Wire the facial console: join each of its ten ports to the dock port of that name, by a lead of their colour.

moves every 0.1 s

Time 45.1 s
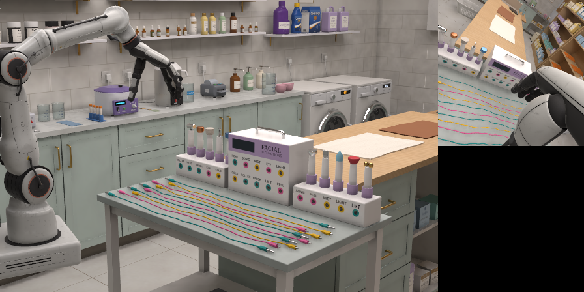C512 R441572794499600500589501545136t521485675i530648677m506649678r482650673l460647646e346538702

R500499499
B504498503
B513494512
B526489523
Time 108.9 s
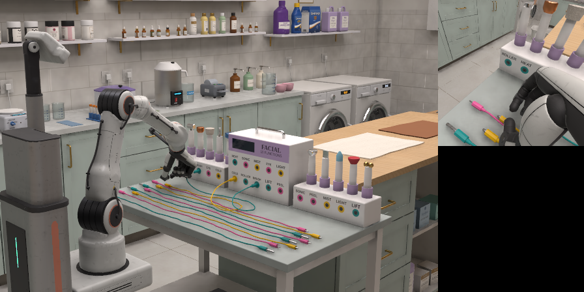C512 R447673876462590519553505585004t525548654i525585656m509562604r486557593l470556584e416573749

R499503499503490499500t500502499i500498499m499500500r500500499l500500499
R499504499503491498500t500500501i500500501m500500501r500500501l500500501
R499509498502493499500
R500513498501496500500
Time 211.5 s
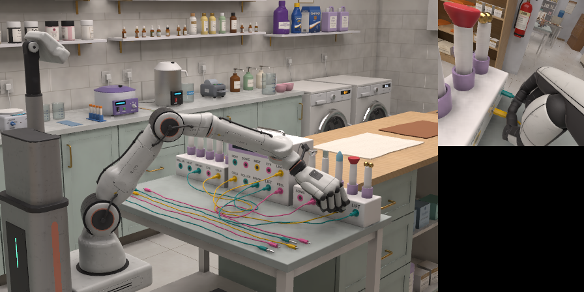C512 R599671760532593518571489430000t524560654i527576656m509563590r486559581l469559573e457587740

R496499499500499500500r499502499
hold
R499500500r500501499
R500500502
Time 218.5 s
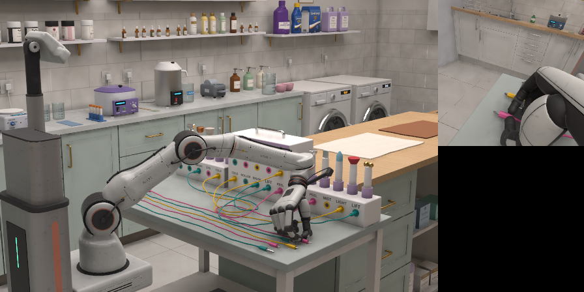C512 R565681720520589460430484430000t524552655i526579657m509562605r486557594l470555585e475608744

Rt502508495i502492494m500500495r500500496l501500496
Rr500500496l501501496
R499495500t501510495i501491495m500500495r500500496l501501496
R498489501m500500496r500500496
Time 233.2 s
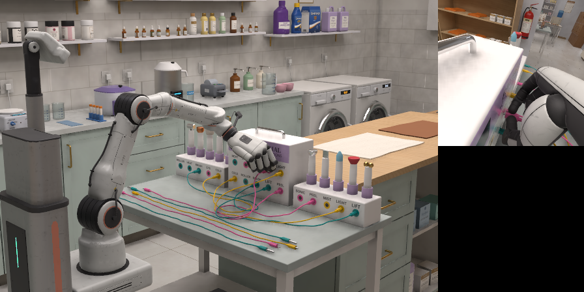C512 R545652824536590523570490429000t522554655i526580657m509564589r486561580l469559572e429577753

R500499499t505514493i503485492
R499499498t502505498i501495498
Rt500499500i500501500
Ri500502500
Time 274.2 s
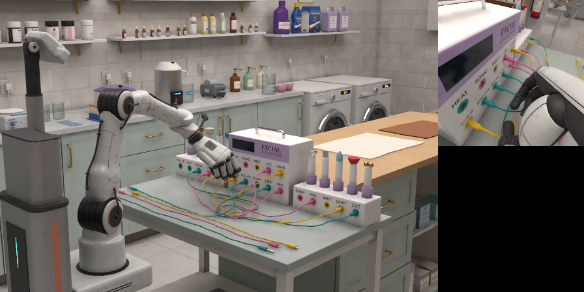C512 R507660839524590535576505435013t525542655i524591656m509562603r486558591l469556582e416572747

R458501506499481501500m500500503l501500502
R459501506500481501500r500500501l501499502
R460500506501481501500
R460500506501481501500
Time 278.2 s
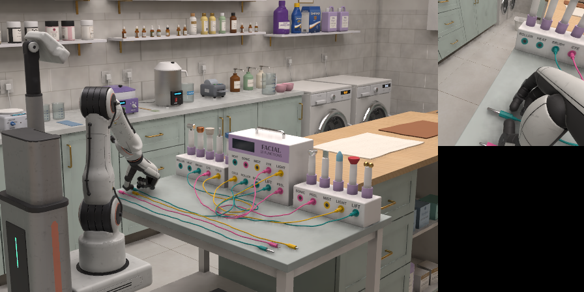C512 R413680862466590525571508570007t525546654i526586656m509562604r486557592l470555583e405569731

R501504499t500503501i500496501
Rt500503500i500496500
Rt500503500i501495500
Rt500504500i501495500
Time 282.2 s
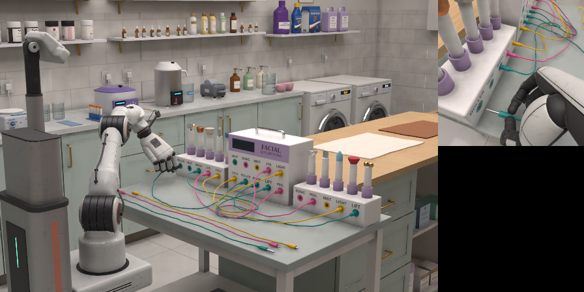C512 R445672907515588545568524431000t524552655i527578657m509564589r485561579l469559572e406603794

hold
hold
hold
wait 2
R499498499
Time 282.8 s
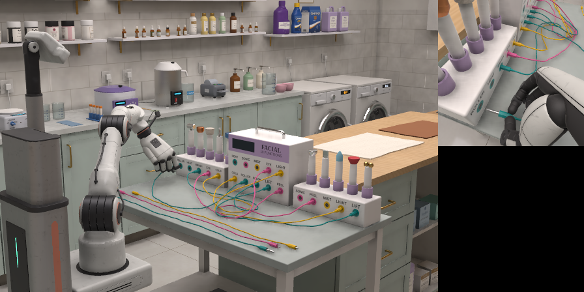C512 R445672907515588545568524431000t524552655i527578657m509564589r485561579l469559572e406602794

hold
hold
hold
R502498501498503502500
R504498503497506503500
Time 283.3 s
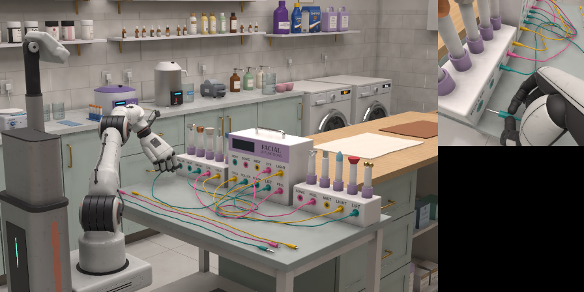C512 R445671907515588544567524430000t524552655i527578657m509564589r485561579l469559572e406604795

R505500503497505503500t502509496
R504500502
R503499502
R503499502
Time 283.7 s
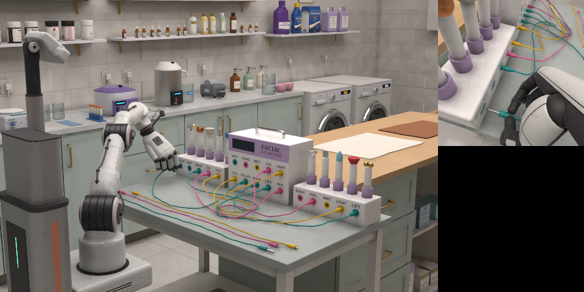C512 R447672908514590541563524426000t525552655i527578657m509564589r485561579l469559572e408611800

R503499502
R504499502
R504499502
R505498503
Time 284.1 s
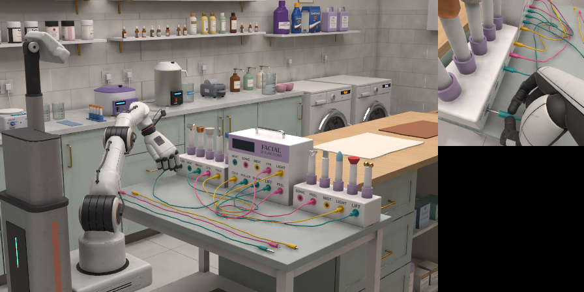C512 R448672910514590541563524426000t525552655i527578657m509564589r485561579l469559572e408614802

R505499504t502507496i500493496
R505500503t502504498i500496498m500501499
R503499501i500497498m500501500
Rt502505498i501496498
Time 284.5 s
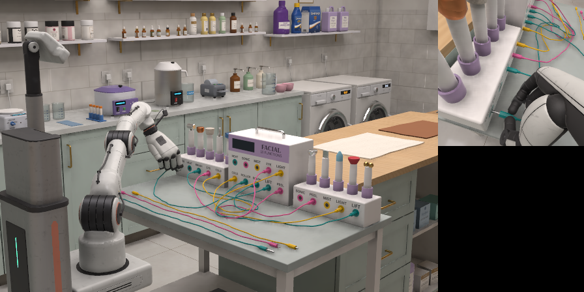C512 R450672911514590541563524426000t525551654i526578657m509564589r485561579l469559572e409618804

Ri501495497
Rt501507497i501494497
Rt502509496i502492496m500499501l500500501
R501498500t503515493i503487492r500500501
R502498500t503518491i503484490l501500501
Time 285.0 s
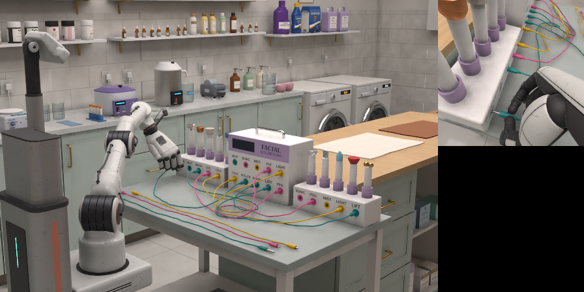C512 R450672912514590541563524426000t526552654i527579657m509564590r485561580l468559573e409619804

R503498500t503519491i503482490l501500500
R503498501m500500499r500500499
R504499501
R504500501t503519490
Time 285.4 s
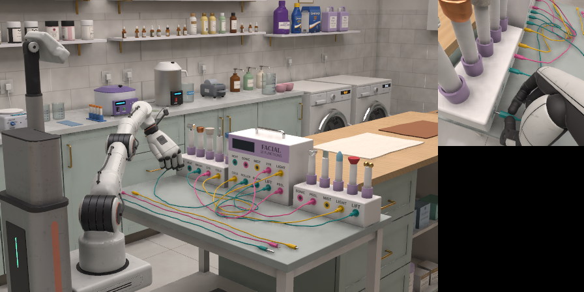C512 R450671913514590541564524427000t525552655i526578657m509564589r485561580l469559573e410622805

hold
hold
hold
R501499498t502510496i502491495
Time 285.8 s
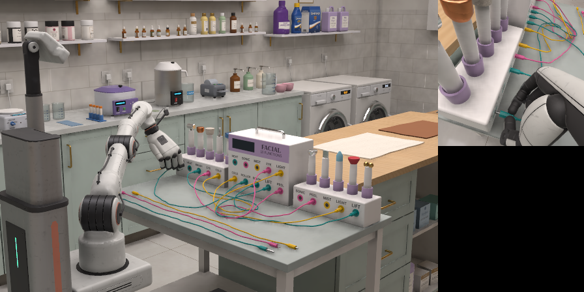C512 R451672913514590541563524426000t525552655i526578657m509564589r486561580l469559572e410623806

R500499497t501500500i500499500
Rt500499500i500501500
R499499498t500498500i500502500
Rt500498500i500503500
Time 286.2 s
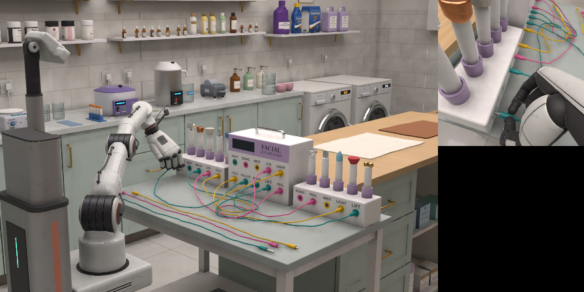C512 R451671913514590541563524426000t525551655i526579657m509564589r486561580l469559572e410621805

R499499498t500497500i499503500
R495499495t500493500i499508500m500499506r500499502l501498503
R491500491t500505499i501496499m499498517r500496514l501496512
R490499490
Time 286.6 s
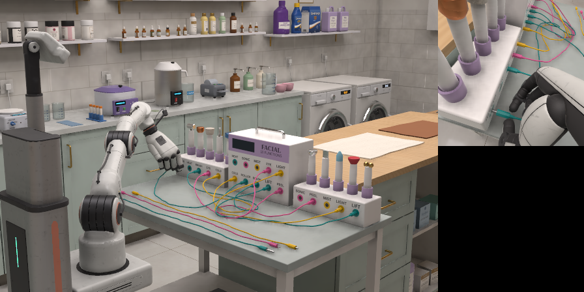C512 R450672912514590541563524426006t525546655i525585657m509562593r486560582l469558574e409617803

R493499492i501494500
Rt500504500i500495500m500501502l501500502
Ri500495500
Rt499503500i500494499
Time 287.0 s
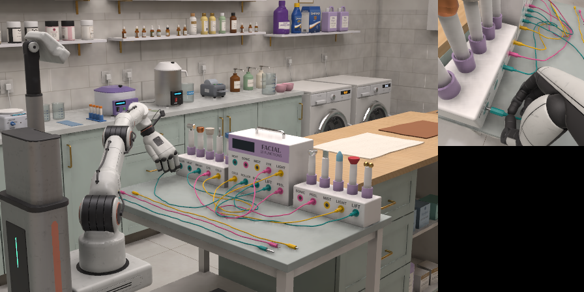C512 R447672910514590541563524426000t525555654i526576657m509561605r486557594l470555585e408613801

Rt500503500i501494499
Rt500504500
Rt500502499i501496498m500500499r500500499l500500499
R502499501t500505497i501494496m500500496r500501496l501501497
R505498503t501508495i502491494m500499495r500500496l501501496
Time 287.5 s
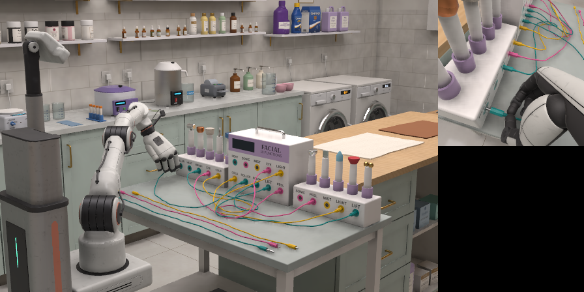C512 R447672910514590541563524426000t525556655i527575658m509562605r486557593l469555584e408614802

R507498504t501509495i501490494m500500495r500500496l501501496
R509498504t502510495i502489494m500500495r500500496l501501496
R510498506m500500496r500501496
R510499507m500500496r500501496l500501497
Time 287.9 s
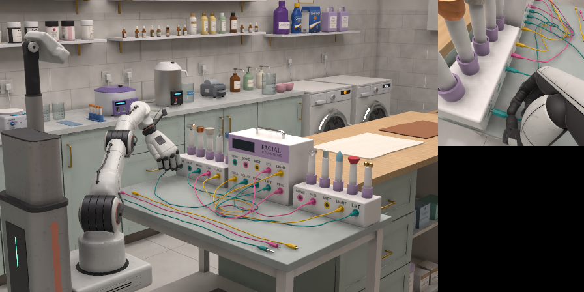C512 R449671911514590541563524426000t522556655i527575658m509562597r486557587l470557578e409619804

R508500506m500500496r500501496l500501497
R508499505m500500496r500501496l500501497
Rm500500496r500501496l500501497
R508500504
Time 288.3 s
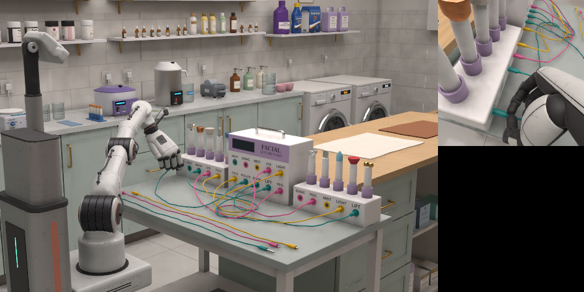C512 R450671913514590541563524426000t522557654i527577657m509562592r486559582l469558574e410626807

Rm500502498r499502498l500501498
hold
R508500502t503506497i501490496m500501499r500501499
R503500499t501502499i500496499m500499500r500499500l500500501
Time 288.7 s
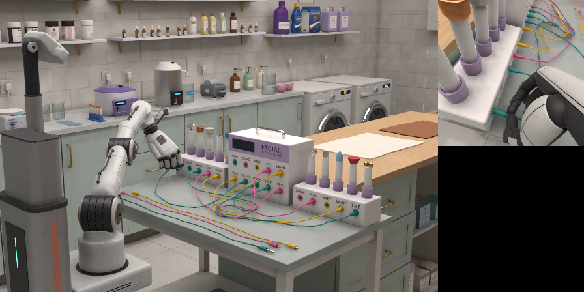C512 R450671913514590541562524426000t522557654i527577657m509563590r485560580l469559572e409625807

R499500496t500499500i500501500m500498501
R497500495t500499500m500499501r500499501
R496499495t500498500i500503500
R494491493t500497500i500503500
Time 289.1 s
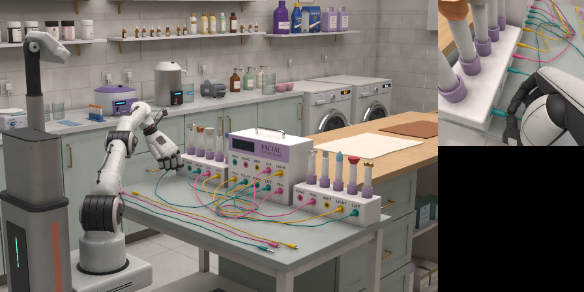C512 R450672912515590541563524426000t522556655i527578657m509562591r486559581l468559573e409618804

R492481490t501493500i499507500m500499506r500499505l501497504
R490478484500496499500t501488500i498511499m500500509r500499506l501499503
R488481480500493499500t502490500i498510499m500500509r500499504l501498507
R488484477500491498500m500501508r500500503l501499506
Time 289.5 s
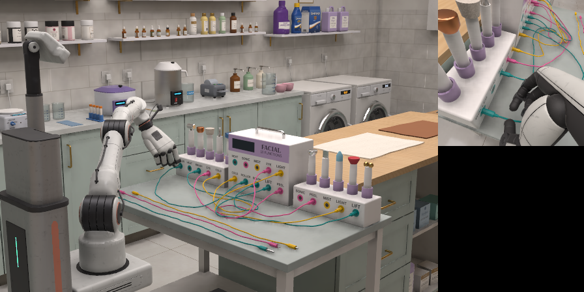C512 R445664906513590542567523430009t524544655i525589656m509561599r486558586l469557578e407604796

R488490476500488498500r500500503l500500504
R489496474500485498500t500499500m500500503r500500503l500500502
R489499472500484497500m500500502r500500503l501500502
R488500470500482497500r500500503
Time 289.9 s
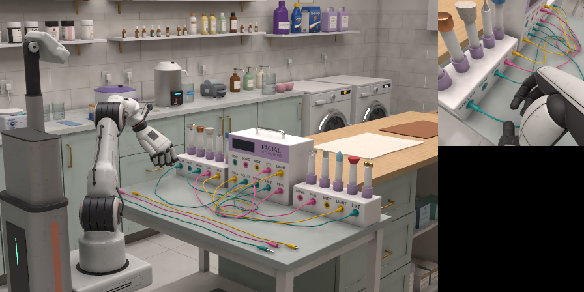C512 R440662896507589546582521446013t524542655i525591656m509562605r486557590l469556583e404587778

R488500469499481497500r500500503l501499501
R488501468499482497500r500500503l500499501
R488501468500482496500
R488500469500482496500
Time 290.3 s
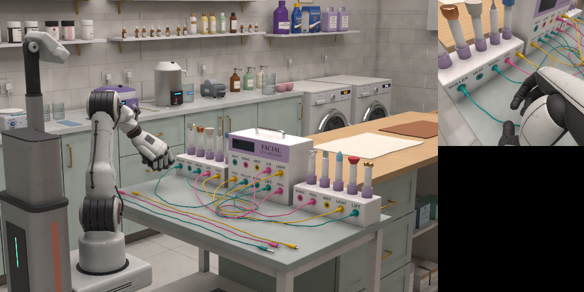C512 R434662885500589547593517468013t524542655i525591656m509562605r486557593l470556584e403575758

R488500469499481497500
R488500470499481497500
R489500470500481497500
R489500470500482497500
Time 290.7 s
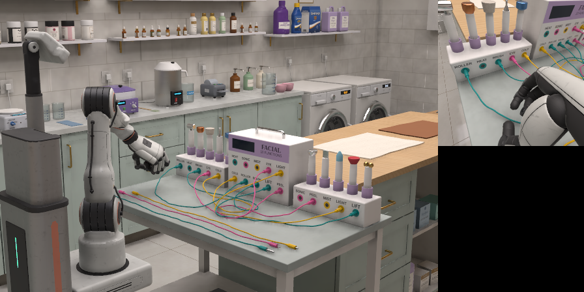C512 R428663871490589545599511500013t524542655i525591656m509562605r486557594l469555584e403570739

R489500470500482497500
R488500470500481497500
R488501470500481496500
R489500471500482496500
